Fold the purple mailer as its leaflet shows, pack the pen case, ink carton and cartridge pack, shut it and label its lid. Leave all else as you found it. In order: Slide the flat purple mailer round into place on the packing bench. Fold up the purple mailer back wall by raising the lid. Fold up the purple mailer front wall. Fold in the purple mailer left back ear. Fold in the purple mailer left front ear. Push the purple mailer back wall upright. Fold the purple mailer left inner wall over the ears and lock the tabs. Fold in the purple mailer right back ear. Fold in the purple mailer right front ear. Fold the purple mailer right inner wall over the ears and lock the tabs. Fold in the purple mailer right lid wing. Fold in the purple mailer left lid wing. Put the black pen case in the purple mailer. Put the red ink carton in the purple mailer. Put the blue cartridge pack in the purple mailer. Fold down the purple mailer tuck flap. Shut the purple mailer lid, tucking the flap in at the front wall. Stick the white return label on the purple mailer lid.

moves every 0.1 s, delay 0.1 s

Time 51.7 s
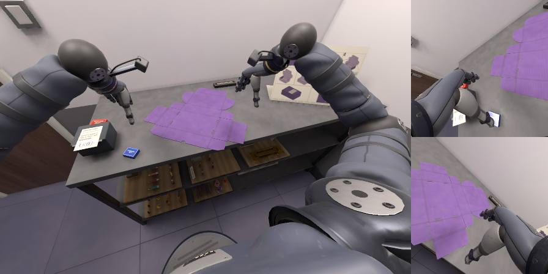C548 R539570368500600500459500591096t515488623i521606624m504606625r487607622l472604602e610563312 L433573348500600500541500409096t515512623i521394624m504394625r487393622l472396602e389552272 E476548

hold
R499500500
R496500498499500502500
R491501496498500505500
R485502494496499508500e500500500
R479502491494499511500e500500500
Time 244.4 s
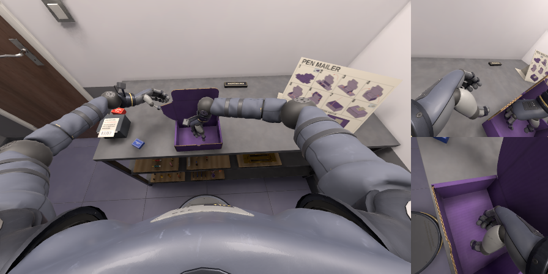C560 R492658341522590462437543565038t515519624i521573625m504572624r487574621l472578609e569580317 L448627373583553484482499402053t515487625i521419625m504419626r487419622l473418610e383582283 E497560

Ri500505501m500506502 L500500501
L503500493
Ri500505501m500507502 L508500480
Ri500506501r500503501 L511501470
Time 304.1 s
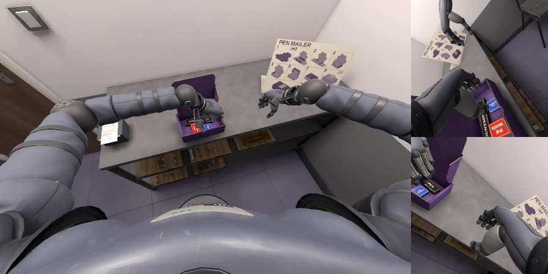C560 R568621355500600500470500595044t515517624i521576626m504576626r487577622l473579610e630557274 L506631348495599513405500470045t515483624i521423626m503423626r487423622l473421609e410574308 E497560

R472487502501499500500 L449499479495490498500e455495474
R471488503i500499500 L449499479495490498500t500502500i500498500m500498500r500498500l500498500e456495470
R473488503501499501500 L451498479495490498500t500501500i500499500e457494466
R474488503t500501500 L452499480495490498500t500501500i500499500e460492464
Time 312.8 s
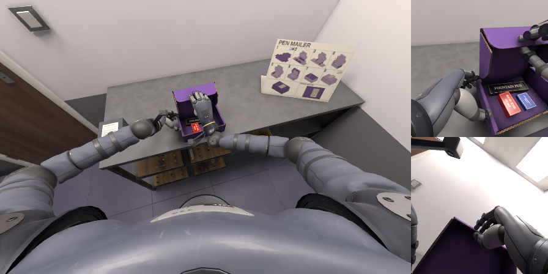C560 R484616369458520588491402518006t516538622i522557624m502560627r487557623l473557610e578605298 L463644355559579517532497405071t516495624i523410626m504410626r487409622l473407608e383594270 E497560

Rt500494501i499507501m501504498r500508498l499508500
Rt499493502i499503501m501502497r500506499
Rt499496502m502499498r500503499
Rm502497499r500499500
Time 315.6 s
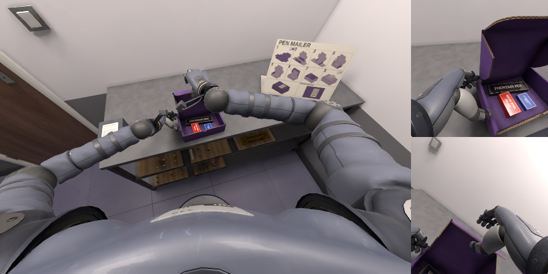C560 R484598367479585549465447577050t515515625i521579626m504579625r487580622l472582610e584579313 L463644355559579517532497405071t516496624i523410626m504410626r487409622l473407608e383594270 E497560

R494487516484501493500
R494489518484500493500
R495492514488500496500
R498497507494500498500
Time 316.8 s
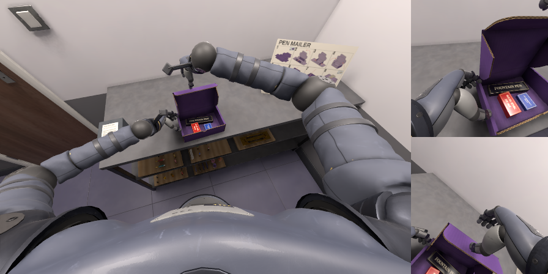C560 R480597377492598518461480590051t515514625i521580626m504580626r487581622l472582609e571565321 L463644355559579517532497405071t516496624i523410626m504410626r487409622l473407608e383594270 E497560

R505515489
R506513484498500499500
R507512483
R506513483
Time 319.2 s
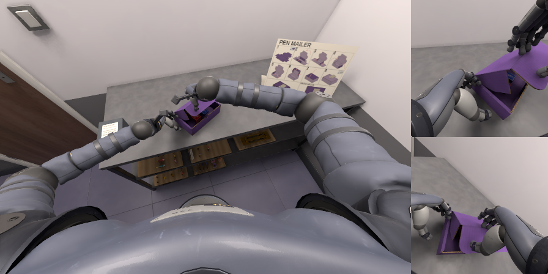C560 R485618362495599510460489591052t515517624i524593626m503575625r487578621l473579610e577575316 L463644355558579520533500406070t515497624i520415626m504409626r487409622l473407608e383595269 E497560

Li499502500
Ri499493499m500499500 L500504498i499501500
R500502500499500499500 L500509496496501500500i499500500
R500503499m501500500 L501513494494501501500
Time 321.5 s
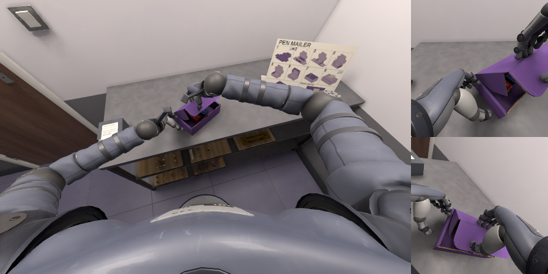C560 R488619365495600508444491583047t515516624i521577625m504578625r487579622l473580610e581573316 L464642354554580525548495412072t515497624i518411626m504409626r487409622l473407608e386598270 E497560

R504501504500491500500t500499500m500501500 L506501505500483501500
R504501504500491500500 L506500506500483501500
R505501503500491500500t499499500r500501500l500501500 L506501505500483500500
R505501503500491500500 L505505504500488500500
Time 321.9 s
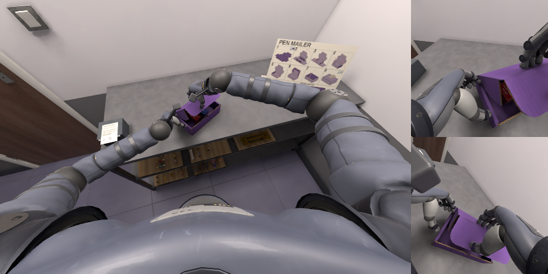C560 R489619366495600507434491574049t515515624i521578625m504579625r487579621l473581610e583572315 L466642357546580538569495428073t515497624i521410626m504409626r487409622l473407608e395605272 E497560

R505500503500491500500i500501500 L503510502500493500500
R504501503499491500500 L501514501
R504501503499491500500 L500515500500499500500
R503501503500494500500 L500516500
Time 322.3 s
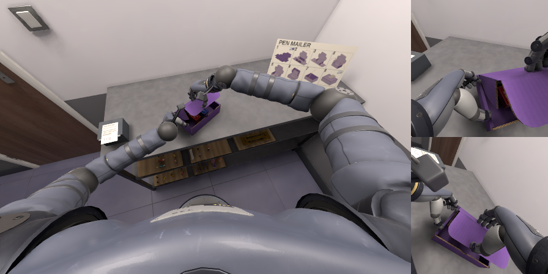C560 R491619367494600506424492564050t515515624i521580625m504579625r487580621l473582610e586570316 L467644359542579544576496435073t516497624i522410626m504409626r487409622l473407608e401609274 E497560

Ri500499501 Li498498499
Lt497499500
Ri499498500
Lt496499501i497498500
Li496498500
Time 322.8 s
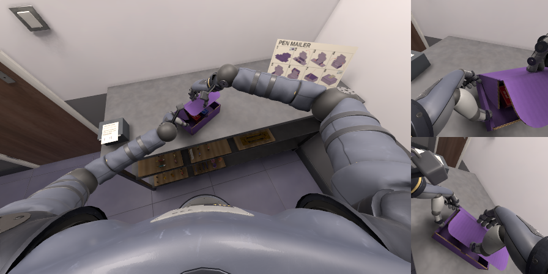C560 R492619368493600506422491561050t515515624i521580626m504579625r487580621l473582610e586570316 L467644359543579544575495434073t517498624i523410625m504409626r487409622l473407608e401610273 E497560

R500505503t500499500i500499500m500501500r500501500l500502500
R500510504500500501500i501500500 Lt495499500i495497500
R500514504501500502500t500498500i500501500m500502500r500502500e501505498 Li495497500
R500515503502500503500e503508496 Li495497500
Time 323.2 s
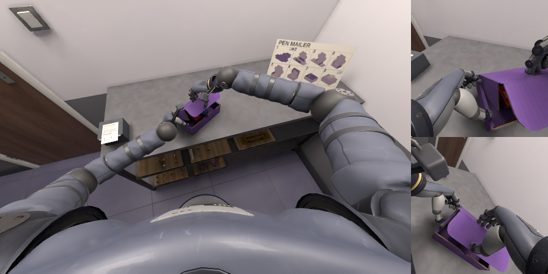C560 R492622368492599507422489561053t515513624i521580625m504580625r487581621l473584610e586571316 L467644359543579544575495434073t516497625i522410625m504409626r487409622l473407608e401609274 E497560

R500514503503500505500i500501500e506510494 Lt495499500i495497500
R499514503504500506500
R499514504504500506500t501505500i500498500m500499500r500494500l500494500
R498514505505500506500t501509500i500495500m500498500 Lt495499499
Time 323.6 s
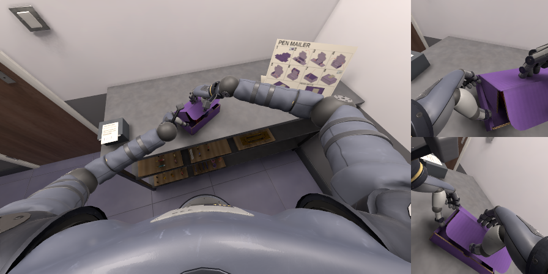C560 R491626368485598512423481561055t515511624i521581625m504581625r487581621l473583610e588575314 L467643359543579544575496434072t515497625i521410626m504409626r487409622l473407608e401610274 E497560

R497513506505500506500
R496512507504500506500t500508499 Li496497499
R496510508503500505500t500508499i500496500m500498500r500498500l500498500 Lt496500500
Rm500498500
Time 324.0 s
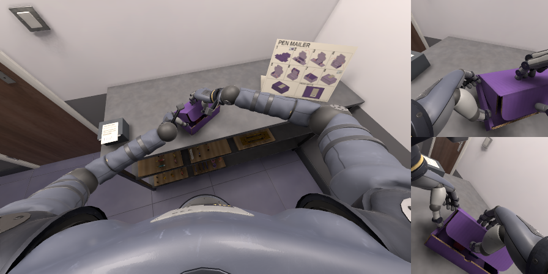C560 R490630370477595519425470559049t515515624i521579625m504579625r487576621l473578610e589580311 L467644359543579544575496434072t515496624i521409625m504409626r487409622l473407608e401610274 E497560

R498504504i500496500m500498500r500498500l500498500
Rt499507500i500496500m500498500r500498500l500498500 Lt495500500
hold
R499506503500500501500t499507499 Lt495501500
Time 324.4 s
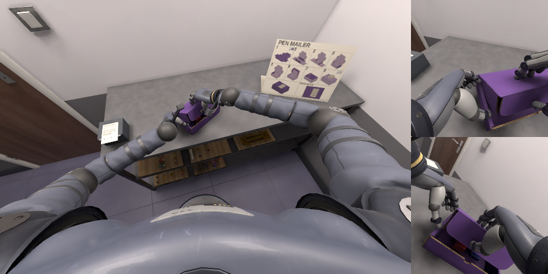C560 R489631371475595520425468559046t515516625i521577626m504577625r487573621l473575609e589582310 L467644359543579544575496434072t515497624i521409625m504409626r487409622l473407608e401610274 E497560

R500510502501500502500
R501514501502500503500
R501515501503500503500
R501513502502500502500t499505500i500498500
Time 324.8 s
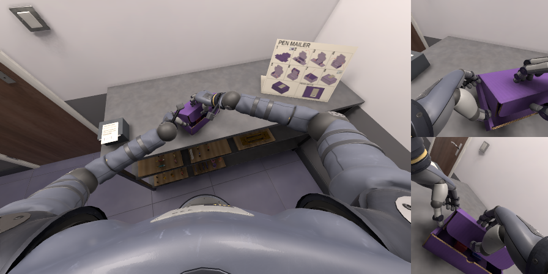C560 R490634370472593522427464558046t515516624i521577626m504577625r487573621l473575610e590584308 L467644359543579544575495434072t515497624i521409625m504409626r487409622l473407608e401610274 E497560

Rt499504500i500499500m500501500
Rt499503500
Rt499503500i501500500
Rt499503500 Lt495501500
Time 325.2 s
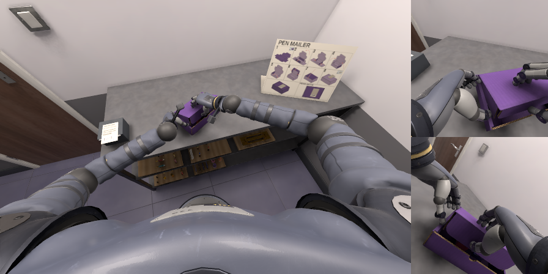C560 R490635370470592524427462557047t515515625i521577626m504578625r487573621l473575610e590587306 L467644359543579544575495434073t515497624i521409625m504409626r487409622l473407608e401610274 E497560

R501507502500500501500
R504513499502500503500t500507499i500498500m500499500
R505515500500499501500t500504500i500499500
R505511504496498496500t500501500i500499500m500499500 Lt495501500
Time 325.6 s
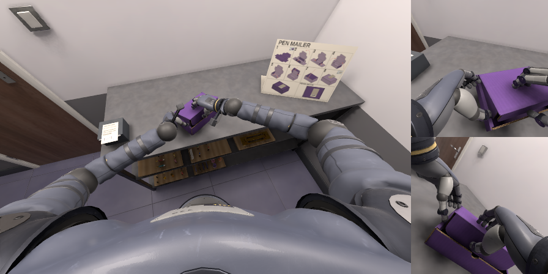C560 R491638369468591525428459556049t515515625i522578626m504579625r487573621l473575610e591589304 L467643359543579544575495434073t515497625i521410625m504409626r487409622l473407608e401609274 E497560

R505506507494498492500t500498500i500501500m500501500r500502500l500502500
R505504508493498490500t499498500i500502500l500503500
R504504506492499489500t499499500i500501500l500502500 L497513497499502501500e495498497
R504504503491499488500t500498500i500502500m500501500r500502500l500502500e489477516 L492507493502506498500e480492489
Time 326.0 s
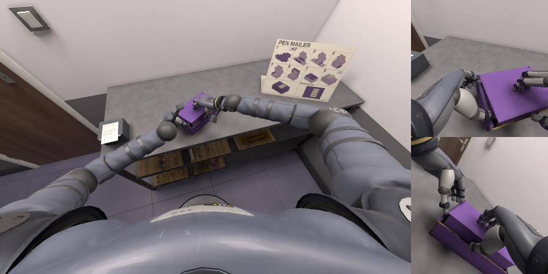C560 R494640370478596517422472557053t515513625i522580626m504581625r487575621l473577610e590582309 L467644359544578544575495434072t515497625i521410625m504409626r487409622l473407608e401609274 E497560

R503505500491500488500t500494500i500507500m500505500r500511500l500508500e488480514 L487498487501510499500t496501500
R501504499492500489500t500495500i499507500m500506500 L483488481497511505500t502500500
R501505497493500491500t500495500i499506500m500507500r500510500l500508500 L486479481495510511500t504499500i502502501
R502508497495500492500m500507500 L491481483493507515500i503502501
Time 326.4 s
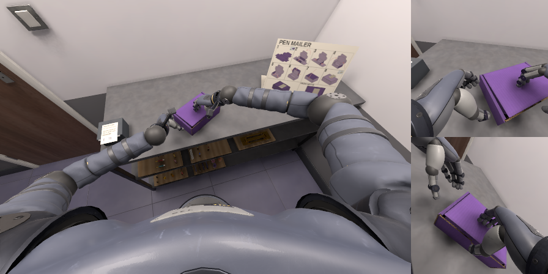C560 R496642368494600505419492558063t515508625i521586626m504586625r487585622l473585610e586574314 L462640351546581537565498424075t512498625i517407625m504409626r487409622l473407608e391604269 E497560

R503509498496500494500i500501500l500502500 L495483486492505516500
Rl500502499 L496485489492504517500i502501500
L497485490492503517500
Ri500498499m500500501 L498486489492502517500
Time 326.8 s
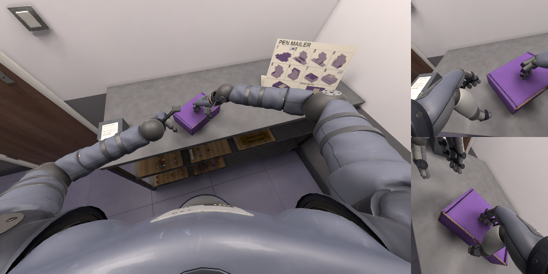C560 R496643368500600500419500559069t515506625i521589626m504591625r487588622l473588610e582572316 L458633345527593524559504419073t514497625i521409626m504409626r487409622l473407608e389598274 E497560

Rm500499500l499503499 L498489492493502514500
Ri500498500 L499495497e503495510
Ri500500501m500498501
hold
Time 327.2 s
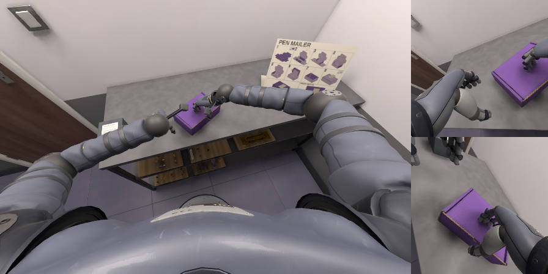C560 R496643368500600500419500559068t515506625i521587625m504591624r487588622l473587610e582572316 L457630342513598517556507417073t514497625i521409626m504409626r487409622l473407608e392596280 E497560

Ri500501500m500497501
Ri500502500
Rm500496501
L501501501
hold
L501501501
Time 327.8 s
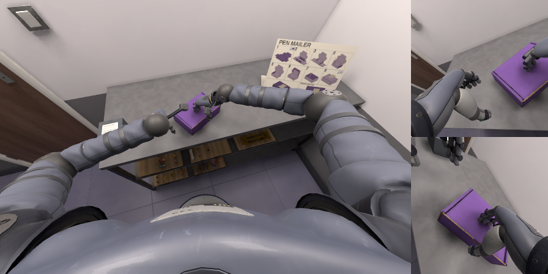C560 R496643368500600501419499559069t515506625i521588626m504590625r487588622l473588610e583572316 L457630342513598517556507417073t514497625i521409626m504409626r487409622l473407608e392596281 E497560

Rm499496500 L500501501
hold
R501503500m499495500
R502496500m500495500
R503486499
R502471498m500499500
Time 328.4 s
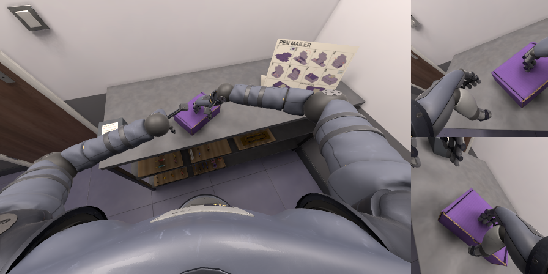C560 R497643367501600500419500559067t515506625i521588626m503586625r487588622l473588610e583572316 L457630342513598517556507417073t514497625i521409626m504409626r487409622l473407608e392596281 E497560

R503462497m500502500
R503457496m500503500e511477501
R503461496e509478501
R502476498e506487500
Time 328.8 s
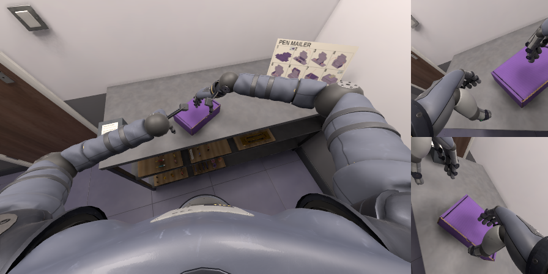C560 R498626366500600500419500559067t515506625i521588626m504587625r487588622l473588610e588562316 L457630342513598517556507417073t514497625i521409626m504409626r487409622l473407608e392596280 E497560

Re502496500
hold
hold
hold
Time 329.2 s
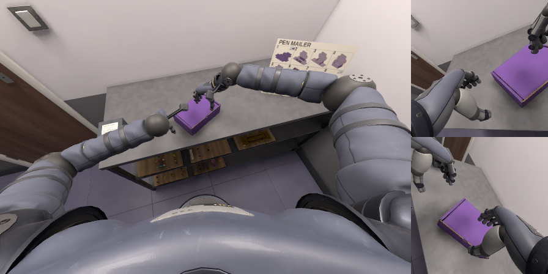C560 R498622366501600500419500559067t515506625i521588626m504588625r487588622l473588610e588561316 L457630342513598517556507417073t514497625i521409626m504409626r487409622l473407608e392596280 E497560

hold
R500499499
R500499498
hold
R500499499
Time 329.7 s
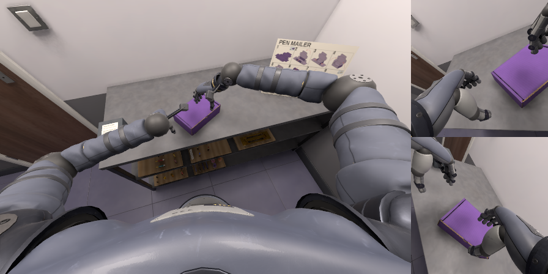C560 R498622365500600500419500559067t515506625i521588626m504588625r487588622l473588610e588561316 L457630342513598517556507417073t514497625i521409626m504409626r487409622l473407608e392596280 E497560

hold
hold
B500500501
B500500507
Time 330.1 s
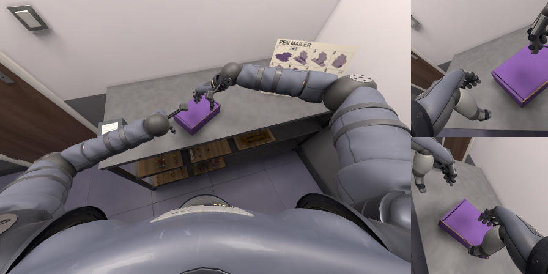C560 R498621365501600500419500559067t515506625i521588626m504588625r487588622l473588610e589561316 L457630342513598517556507417073t514497625i521409626m504409626r487409622l473407608e392596280 E497560

B500500517
B500500530
R497500500 L498500499 B500500541
B500500551
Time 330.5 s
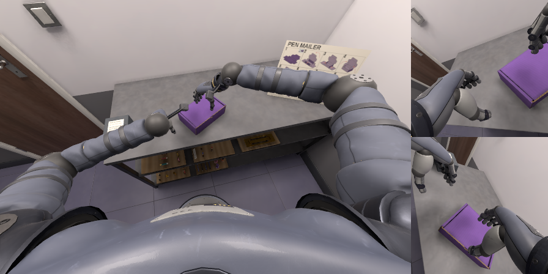C560 R498621365500600500419500559067t515506625i521588626m504588625r487588622l473588610e590561314 L457630342513598517556507417073t514497625i521409626m504409626r487409622l473407608e393596282 E497560

B500500559
B500500567
R500500499 B500500572
R499500499 L499500500 B500500575
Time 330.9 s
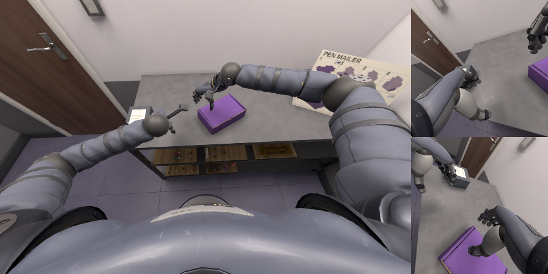C560 R498621365500600500419500559067t515506625i521588626m504588625r487588622l473588610e591561313 L457630342513598517556507417073t514497625i521409626m504409626r487409622l473407608e393596283 E497560

B500500577
B500500578
B500500576
B500500572
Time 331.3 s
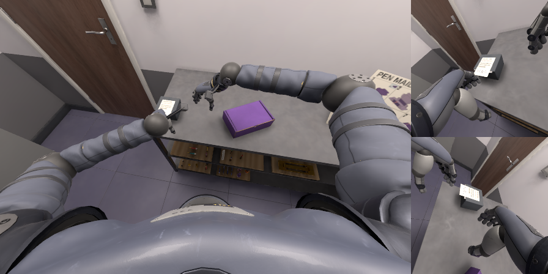C560 R497622365501600500419501559067t515506625i521588626m504588625r487588622l473588610e591561313 L457630342513598517556507417073t514497625i521409626m504409626r487409622l473407608e393596283 E497560

B500500566
B500500559
R501500500 B500500551
B500500541
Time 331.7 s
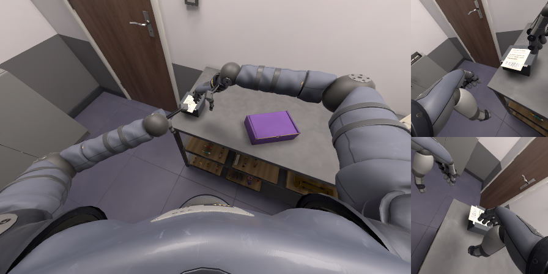C560 R498622365501600500419501559067t515506625i521588626m504588625r487588622l473588610e590561314 L457630342513598517556507417073t514497625i521409626m504409626r487409622l473407608e393596282 E497560

R502500500 B500500531
L502499500 B500500519
B500500508
R502500500 L502500500
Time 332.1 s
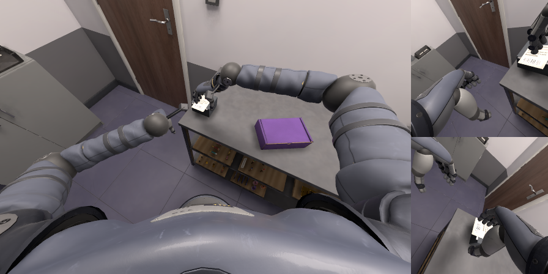C560 R498622365501600500419501559067t515506625i521588626m504588625r487588622l473588610e589561316 L457630342513598517556507417073t514497625i521409626m504409626r487409622l473407608e392596280 E497560

hold
hold
hold
R498504499506505502500t500501500i500498500m500498500r500499500l499501500 L487497498499507502500
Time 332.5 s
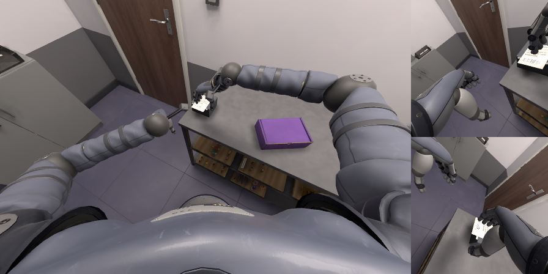C560 R498622365500600500419500559067t515506625i521588626m504588625r487588622l473588610e588561316 L457630342513598517556507417073t514497625i521409626m504409626r487409622l473407608e392596280 E497560

R496508499511510505500t501502500m500499500r500497500l499499500 L475493496498515503500
R495510497513511507500t501515500i500493500m500495500 L470491495498518504500
R494509498514512507500t500503500i500496500r500496500l500497500 L471492494498518504500
R494509499514512507500t500501499 L471493495497518504500
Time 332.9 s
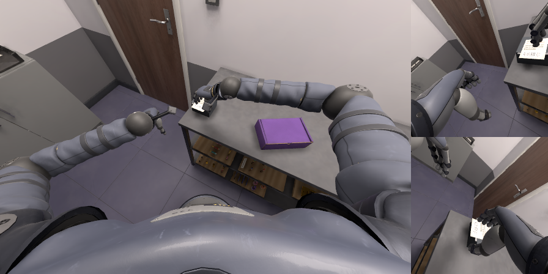C560 R496625365494599516428485568056t515513625i521583626m504584625r487585622l472587610e591566314 L447628341511599512537507407073t515497625i521409626m504409626r487409622l473407608e382589274 E497560

R495510499514512506500t500503499i500496500m500496500r500497500l500497500 L471492496497517504500
R495510499514512506500t500501500i500498500m500498500l500499499 L471492496498517504500
R494510499514511506500t500508499i500495499m500497499r500497500l500498499 L471493495498518504500
R494510499514511506500t500499500i500499500m500499500 L471493495498518504500
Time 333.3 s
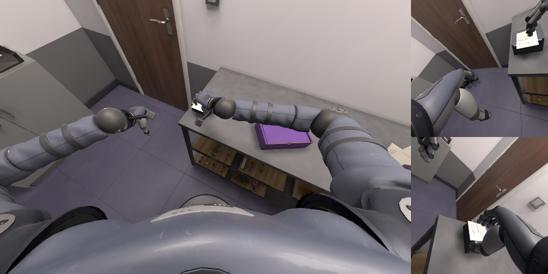C560 R494629366490592537444464575051t515514624i521580626m504581625r487582622l473583609e590582308 L435624338507600506511505401073t515497625i521409626m504409626r487409622l473407608e370576264 E497560

R494510499514512507500t500501500i500498500m500497500r500497500l500497500 L471492495498517504500
R495510500514512507500t500503500i500498500m500499500 L471492495497517504500
R495510500514512506500t500502500m500497500r500497500l500497500e482529484 L474493495497516504500
R494510499514512506500t500505500i500497500e480526485 L484496497499510502500
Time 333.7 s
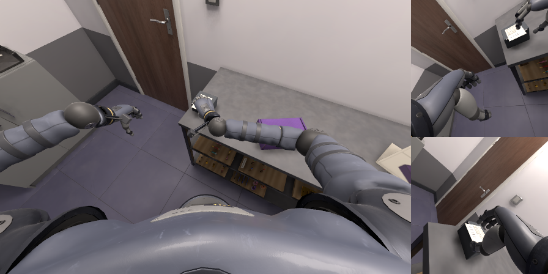C560 R491633366489582556462444574045t515518624i521577625m504578625r487579622l473580609e585597300 L422621336501600501485501401073t515497625i521409626m504409626r487409622l473407608e363564253 E497560

R494511499514512506500t501513498i500493499m500496499r500496500l500497500e477525485 L494499499500504501500
R494511500514512506500t500502500i500499500m500499500e475524486
R494510500514512506500t500508499i500495500m500496500r500497500l500497500e473521487
R493510499514512506500t499495501i500500501m500498501r500498500e471518488
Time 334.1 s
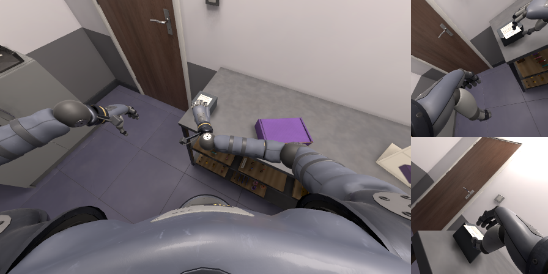C560 R489637366494568573481427566034t516525624i521573625m504575625r487575622l473577609e575608294 L419621335500600500478500402073t515497625i521409626m504409626r487409622l473407608e362561250 E497560

R493510499514512506500t500502500i500498500m501500500r500497500l500497500e468514489
R493511499514511506500t500509498i500495499m500498499
R494511500513510506500t500498500i500499500m500498500
R496506500508507503500
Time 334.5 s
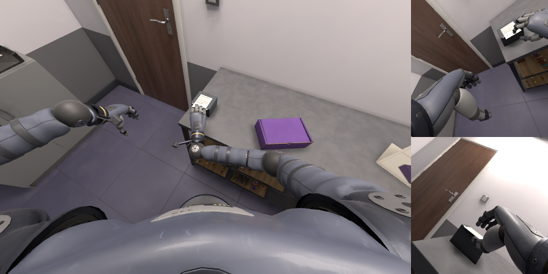C560 R486641367502551586499414551026t515530623i521568625m504573625r487572622l473574609e562615289 L419621335500600500479500402073t515497625i521409626m504409626r487409622l473407608e362561251 E497560

hold
Ri500501500
R501500500i500501500
hold
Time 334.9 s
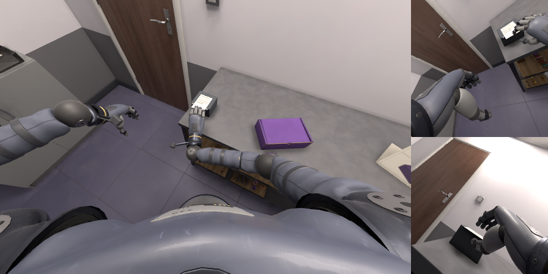C560 R486642367505547588502412547033t515523624i521570625m504571625r487572622l473574609e556616288 L419621335500600500479500402073t515497625i521409626m504409626r487409622l473407608e362561250 E497560

hold
hold
L500499499
hold
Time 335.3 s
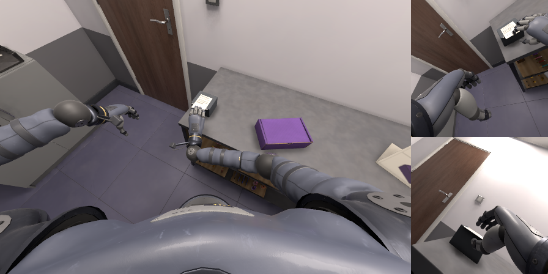C560 R486642367505547588502412547034t515523624i521571625m504571625r487572622l473574609e556616288 L419621335500600500479500402073t515497625i521409626m504409626r487409622l473407608e362561250 E497560

hold
hold
R501504512t500502500i500498500m500498500r500498500l500497500
R502507522t500504500m500499500r500496500l500495500
R504506523t500502500i500497500m500497500l499497500
